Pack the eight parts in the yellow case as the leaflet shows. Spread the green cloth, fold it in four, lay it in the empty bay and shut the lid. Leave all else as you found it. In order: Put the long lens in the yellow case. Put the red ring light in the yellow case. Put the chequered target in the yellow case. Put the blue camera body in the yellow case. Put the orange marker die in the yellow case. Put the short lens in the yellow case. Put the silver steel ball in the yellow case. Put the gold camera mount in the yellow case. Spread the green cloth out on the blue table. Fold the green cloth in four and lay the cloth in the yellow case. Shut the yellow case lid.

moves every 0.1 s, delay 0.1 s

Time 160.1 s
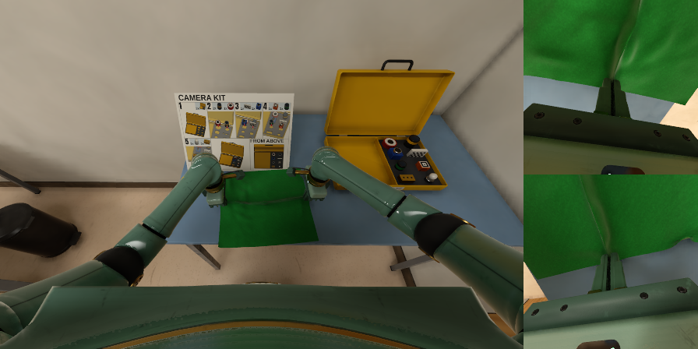C557 R541664334489599500496499600003e588597276 L467664328511599500506500400002e429609263 E500556

R498456513499506521500 L500459522501502481500
R498455517500505520500 L500459523501501481500
R498455521500505520500 L499457526501500481500
R498456524500504520500 L499457527501499481500
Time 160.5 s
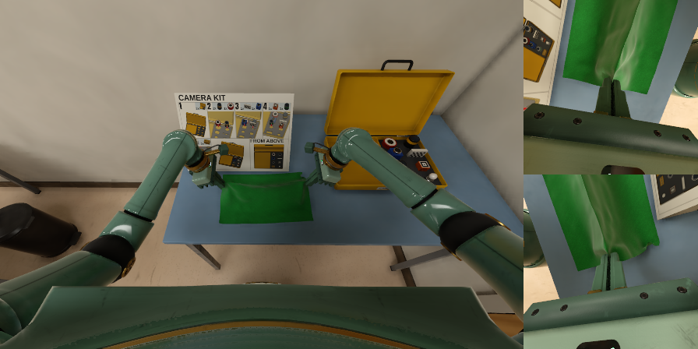C557 R540645340461592502504499600003e596592275 L467647338537593501504500400002e424606268 E500556

R499457527501503519500 L499458529501499482500
R499460528501502517500 L499459530501498483500e501485522
R498470521501502513500 L499463526501498484500
R498483509501502508500 L499472517501498488500
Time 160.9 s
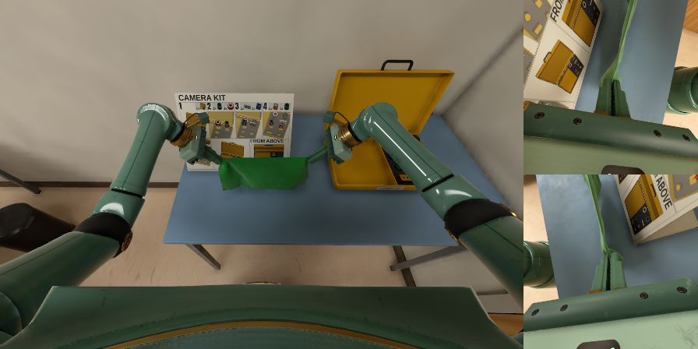C557 R539628351438579505508501600003e598588279 L467629350560580503506499400002e422599277 E500556

R499503490500501500500 L498496497501498497500
R501522474499501492500 L499519477500499507500
R501531467499500488500 L500531466499500512500
R500531466499500488500 L499533465498500512500
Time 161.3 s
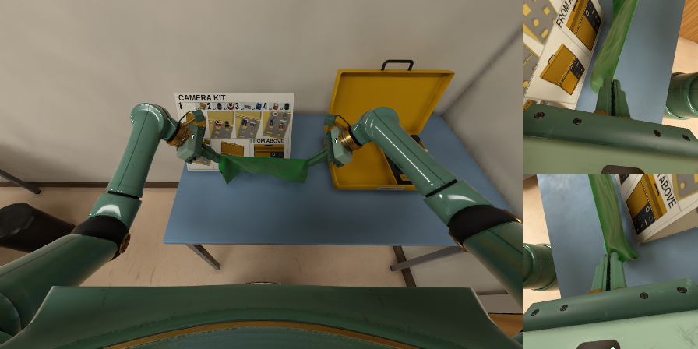C556 R539633344443582506510500599003e600590274 L466632345558581505508500400002e420602273 E500556

R500531467498500489500 L499533466498500512500e500515472
R500531467498500489500 L499533466499501512500e502514472
R500531467499499488500 L500532466499501512500e501513472
R499530467499500489500 L499532466499500511500e500512473
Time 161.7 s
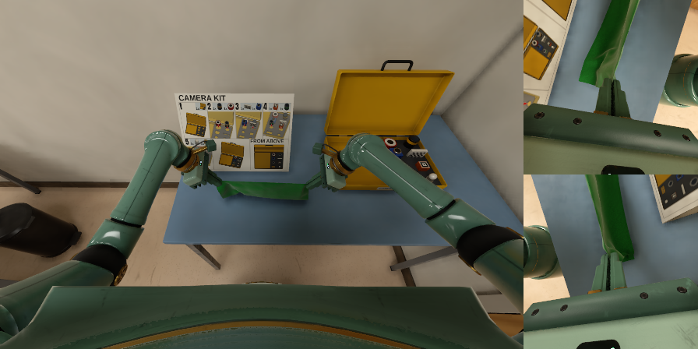C557 R539647330458591504510500599003e602594267 L466646331543590503508500400002e420608261 E500556

R499530467499500489500 L499532466499500511500e501510473
R500530467499500489500e496512483 L500531466499500511500e502509474
R500530467499500489500 L500531466499500511500e503508475
R500529468499500490500 L500531467499501511500
